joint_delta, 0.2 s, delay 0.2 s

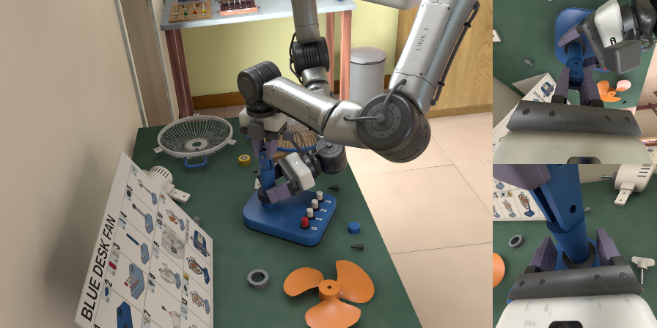R joints -8 2 -54 77 -86 -72 -74, 323 -27 88, 91 -32 -26, -34 -94 -1, 67. L joints 42 15 -85 105 -137 93 -66, 322 -28 192, -1 -1 -100, -46 89 0, 21. Torso joints 569. Base. Camera 898 770 812, -45 -70 -55, -80 59 -9

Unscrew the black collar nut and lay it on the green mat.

R502445530457494431510477 L501502495498492500499480 B500500500
